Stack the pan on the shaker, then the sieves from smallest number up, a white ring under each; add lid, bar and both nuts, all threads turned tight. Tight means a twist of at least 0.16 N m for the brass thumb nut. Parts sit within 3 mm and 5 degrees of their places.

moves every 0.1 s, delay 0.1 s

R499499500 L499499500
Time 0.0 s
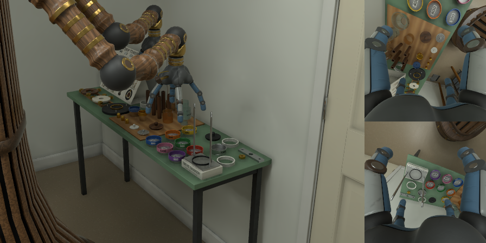C522 R494661693500600500485500599196t500390679i609500679m500609679r391500679e449597599 L468659814500600500514500401195t500610679i610500679m500390679r390500679e434594715

Re507494499
Re514486495
Re519480493
Re520478493 L499499499
Re520477494
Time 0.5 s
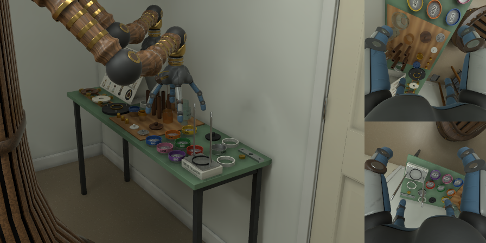C522 R494661693500600500485500599196t500390679i609500679m500609679r391500679e456590596 L468659814500600500514500401195t500610679i610500679m500390679r390500679e434594716

Re520476495
Re519476497
Re519475498
Re519474499
Re518474500
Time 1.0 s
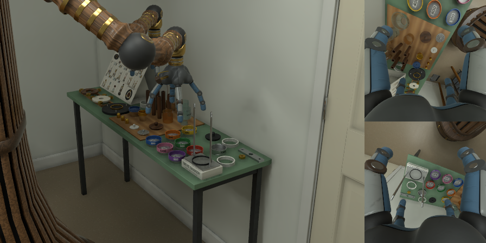C522 R494661693500600500485500599196t500390679i609500679m500609679r391500679e466576593 L468659814500600500514500401195t500610679i610500679m500390679r390500679e434594715

Re517474502
Re514478503
hold
hold
hold
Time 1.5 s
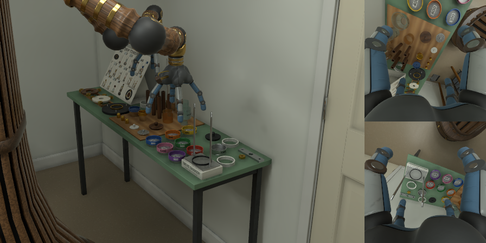C522 R494661693500600500485500599196t500390679i609500679m500609679r391500679e471568593 L468659814500600500514500401195t500610679i610500679m500390679r390500679e434594715

hold
Ri505500498r495500498
Ri515500494r485500494
Ri526500487r474500487
Ri528500482r472500482
Ri521500485r479500485
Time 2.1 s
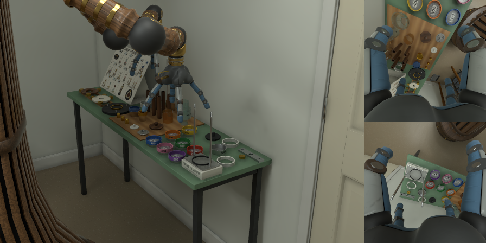C522 R494661693500600500485500599196t500390679i634500667m500609679r366500667e471568593 L468659814500600500514500401195t500610679i610500679m500390679r390500679e434594715

hold
Ri505500496r495500496
hold
R499499499t500502500m500499500 L498499500
R501497497500504500500t500507500m500493500 L491497503502501499500
R503494494500508500500t500512500m500488500 L482495507504503499500
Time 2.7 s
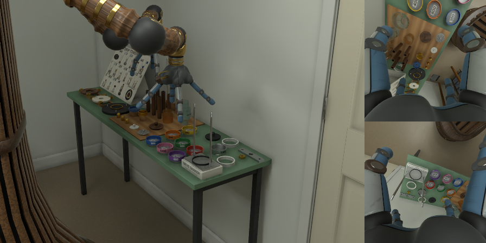C522 R494660692500600500486500599196t500392679i646500657m500608679r354500657e471568593 L468658814500600500514500401195t500610679i610500679m500390679r390500679e433594715

R504493493500510500500t500511500m500489500e500498496 L473493510507505497500
R504493493499511500500t500508500m500489500 L467492511511506496500
R503493493499510500500t500505500m500489500 L465492512513506495500
R503494492499510500500t500505500m500489500 L466492512514507495500
R504495492500510499500t500506500m500489500 L467492512514507495500
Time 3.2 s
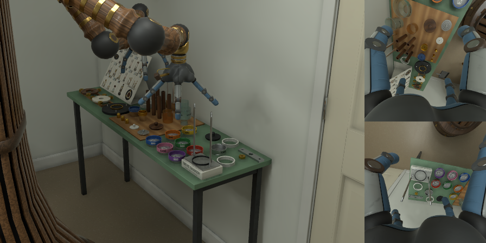C522 R496657689499600499505501600163t500407679i646500657m500589679r354500657e470568590 L453655821508598518505518402195t500610679i610500679m500390679r390500679e417605708

R504496492500510500500t500507500m500489500 L468492512514507494500
R504496492499511500500t500508500m500489500 L467492513514507494500
R504496493499511500500t500508500m500489500 L466492513513508494500
R504496493499510500500t500508500m500489500 L467493513512508494500
R503497492499510500500t500508500m500488500 L468493513511507495500
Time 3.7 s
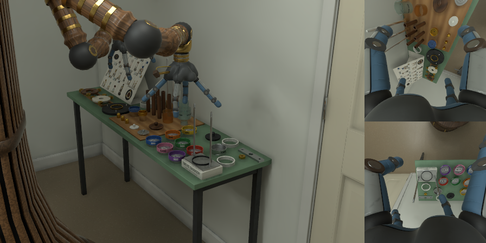C522 R499655684499600498526502597134t500419679i646500657m500572679r354500657e468569587 L436650829524588541494543410195t500610679i610500679m500390679r390500679e399611700

R503497492499510500500t500508500m500488500 L472493512508506496500
R503497492499510500500t500508500m500488500e500499498 L478494509505505498500
R503497492499510500500t500509500m500487500 L486497505
R504497492499510500500t500511500m500487500
R504497492499511501500t500512500m500487500
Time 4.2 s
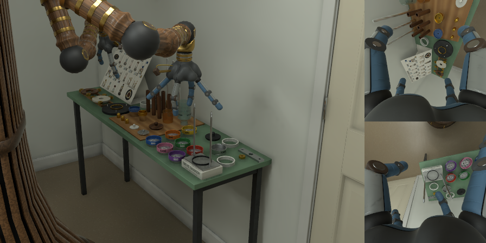C522 R501654680498600497544504590101t500433679i646500657m500554679r354500657e467570585 L425647834533582547489553416195t500610679i610500679m500390679r390500679e395613700

R503497491499511501500t500512500m500487500
R503497491499510500500t500513499m500487499 L499500500
R503496492499510500500t500513499m500486499
R503497492499510500500t500513500m500487500
R503497492499510500500t500511500m500488500
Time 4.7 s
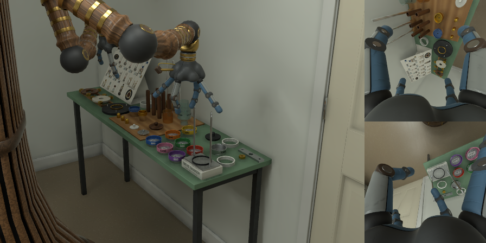C522 R504652675496600495562506578061t500453679i646500657m500534679r354500657e465572583 L425647834532582547489553416195t500610679i610500679m500390679r390500679e395613700

R503497492500510501500t500512500m500488500e499500497
R503498492500511501500t500512500
R504497491499511500500t500512500m500494499
R503497492499510500500t500512500m500495499
R503497492500510500500t500512500m500497500
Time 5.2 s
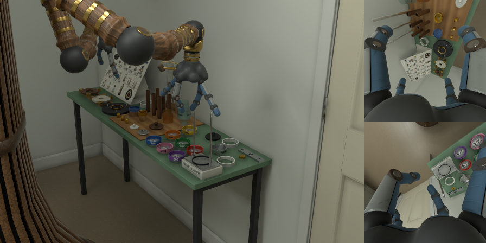C522 R506651670495600495576507564028t500473679i646500657m500520679r354500657e464572580 L425647834532582547489553416195t500610679i610500679m500390679r390500679e395613700

R503497492500510501500t500504497i499500501m500491496r501500501
R503497492499510501500t500501500i499500500m500499500r501500500
R503497492499511500500t500503499m500497498
R503498492500511500500t500512495i498500502m500488493r502500502
R503498492500510500500t500500501i504500497m500503502r496500497e498500496
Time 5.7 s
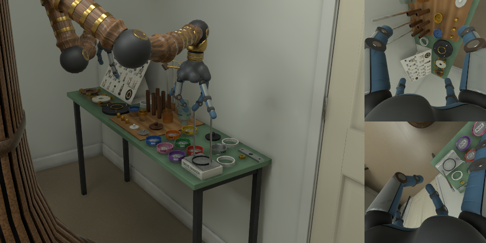C522 R508650666493600496588508547012t500482678i641500662m500514677r359500662e461575578 L425647834532582547489553416195t500610679i610500679m500390679r390500679e395613700

R501498494500506500500t500498501m500503502
Rt500503499i501500499m500496498r499500499
Rt500499501i503500497m500504502r497500497
R499499501t500498502
Ri505500496r495500496
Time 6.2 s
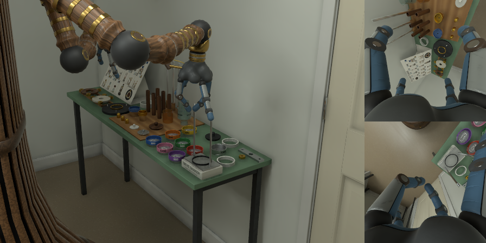C522 R509650664492600497591508541008t500485677i642500661m500512677r358500661e461574577 L425647834532582547489553416195t500610679i610500679m500390679r390500679e395613700

hold
Ri503500497r497500497
R498499500 L498500500
hold
R498499501
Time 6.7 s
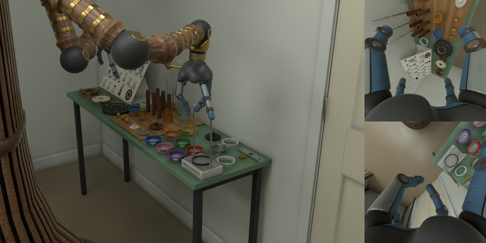C522 R509650664492600497591508541015t500482679i646500657m500517679r354500657e461574577 L425647834532582547489553416195t500610679i610500679m500390679r390500679e395613700

hold
hold
R499499500 B501502501
B507508507
B515519516
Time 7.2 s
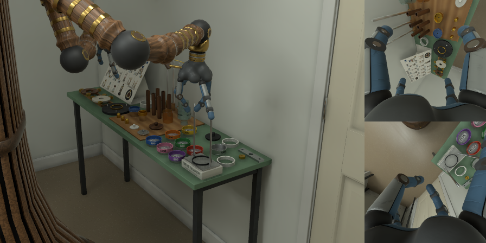C522 R509649665492600497591508541015t500482679i646500657m500517679r354500657e462574579 L424647835532582548489553416195t500610679i610500679m500390679r390500679e396613702

L500502504 B523530525
B529540532
B534546537
B536548539
B535548539
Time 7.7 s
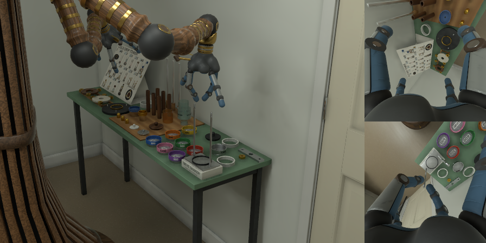C522 R521650706492600496586509551015t500482679i646500657m500517679r354500657e486574619 L418648866526582551499553415195t500610679i610500679m500390679r390500679e404613733

B532544536
B527538531
B521529525
B514519517
B507508508
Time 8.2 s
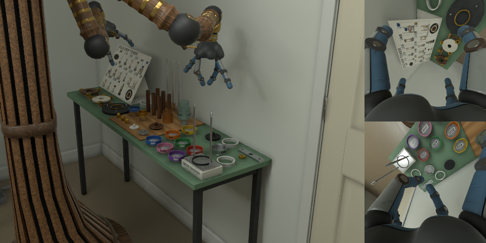C522 R527649750493600495579509561015t500483679i646500657m500517679r354500657e502574654 L406648896520582553509552415195t500610679i610500679m500390679r390500679e408613759

hold
hold
hold
hold
hold
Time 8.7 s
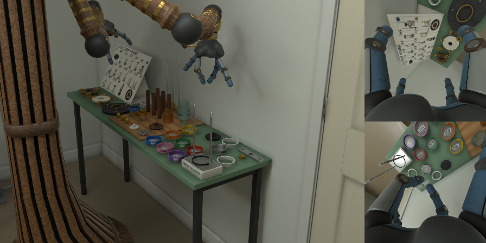C522 R527649750493600495579508561015t500483679i646500657m500517679r354500657e502574655 L405647895520582554510553416195t500610679i610500679m500390679r390500679e409613759

hold
hold
hold
hold
hold
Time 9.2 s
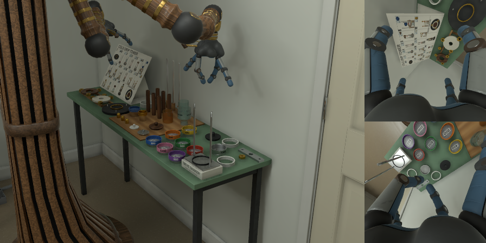C522 R528649752493600495578508561015t500483679i646500657m500517679r354500657e502574655 L405647897520582554510553416195t500610679i610500679m500390679r390500679e409613759

R499503500e501503503 L499503500e500504501
R499510501e501510503 L499511501e500511501
R499517501e500518502 L499518501e500518500
R499522500e500522502 L499523500e500520499
R499525499e499523502 L499526499e501520499
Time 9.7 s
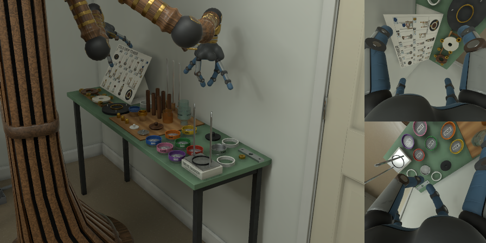C522 R528655752493600495578508561015t500483679i646500657m500517679r354500657e502581655 L405653897520582554510553416195t500610679i610500679m500390679r390500679e409619759

R499524499e500522502 L499524499e501520500
R498520500e501520502 L498520500e500521501
R498518500e501520502 L498519500e500521501
R499519500e501520502 L499520500e500521501
R499520500e501521502 L499520500e500521500
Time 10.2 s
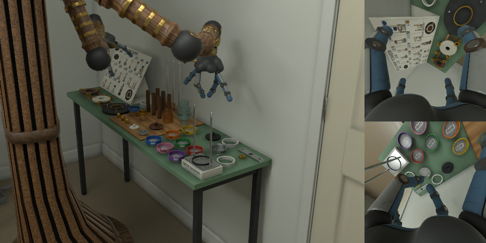C522 R528668751493600495578508561015t500483679i646500657m500517679r354500657e502593655 L405666897520582554510553416195t500610679i610500679m500390679r390500679e409631759

R499518500e501520502 L499518500e500521501
R499512500e502517501 L499513500e499521502
R499505500 L499506500e499513502
hold
hold
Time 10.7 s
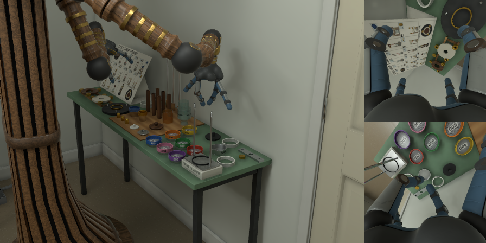C522 R528675752493600495578508561015t500483679i646500657m500517679r354500657e502600655 L405673897520582554510553416195t500610679i610500679m500390679r390500679e409639759

hold
hold
R499490500
R500482499
R502488496
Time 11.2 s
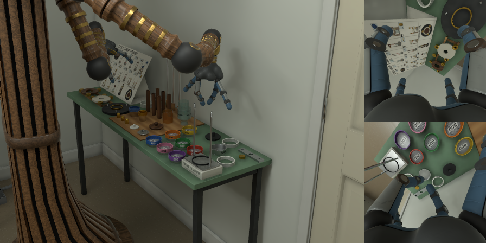C522 R528672752493600495579508561015t500483679i646500657m500517679r354500657e503599655 L405673897520582554510553416195t500610679i610500679m500390679r390500679e409639759

R503500493
R504514492
R505525491
R506534490e494508499
R507540490
